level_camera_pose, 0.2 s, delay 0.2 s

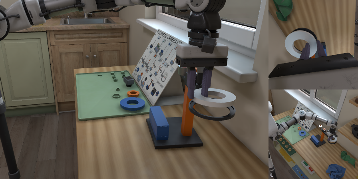R 161 249 572, 0 100 -7, -99 0 -11, 24. Base. Camera 492, 0 39 92, 100 -1 0
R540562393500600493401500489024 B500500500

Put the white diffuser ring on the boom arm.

R540567392501600493401500489000
